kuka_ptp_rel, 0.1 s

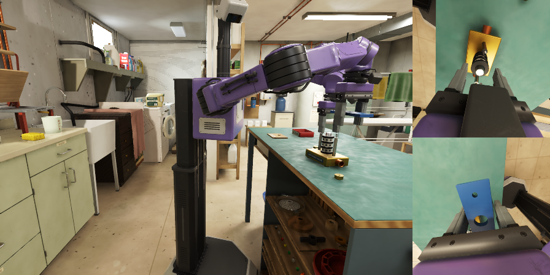R joints 110 42 87 95 -31 -123 -17, 508 -173 209, 0 0 -100, -92 -40 0, 58. L joints 121 20 64 90 92 92 -31, 507 49 142, 0 0 -100, 90 44 0, 60. Torso joints 742. Base. Camera 260 -957 307, -28 93 -22, 96 29 0

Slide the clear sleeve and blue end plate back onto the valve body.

R: PTP_REL {A1 -0.24, A2 -2.45, A3 0.24, A4 -0.95, A5 -0.14, A6 0.51, A7 1.19}
R: GRIP(54.2)
L: PTP_REL {A1 0.93, A2 3.14, A3 -1.18, A4 1.89, A5 -0.57, A6 0.02, A7 8.49}
L: GRIP(56.5)
